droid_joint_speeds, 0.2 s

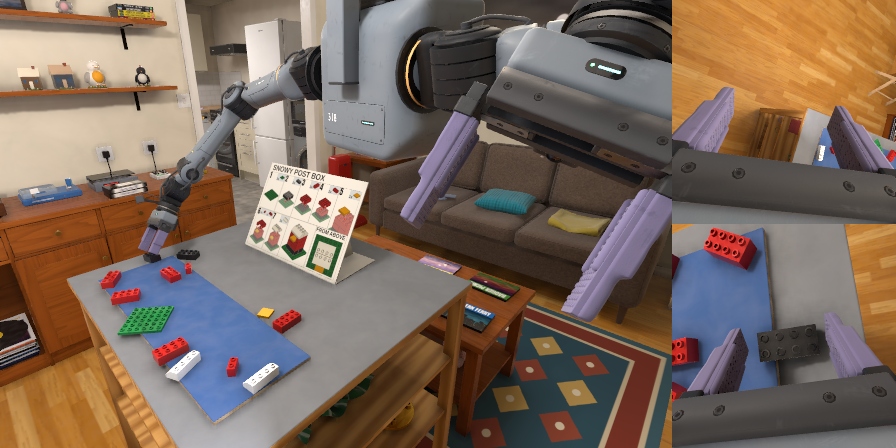R joints 56 74 -107 69 -1 25 -92, 487 -566 47, 57 32 -75, 29 -94 -18, 78. L joints 77 125 -57 130 -65 15 -44, 325 531 452, 59 -3 -80, 38 -87 32, 94. Torso joints 749. Base. Camera 508 658 551, -46 -80 -38, -86 51 -2

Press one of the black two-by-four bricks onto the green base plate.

[-0.15, -0.13, 0.01, -0.15, 0.15, 0.01, 0.05, 0.17, 0.00, 0.00, 0.00, 0.00, 0.00, 0.00, 0.00, 0.00, 0.000, 0.000, 0.000, 0.00]
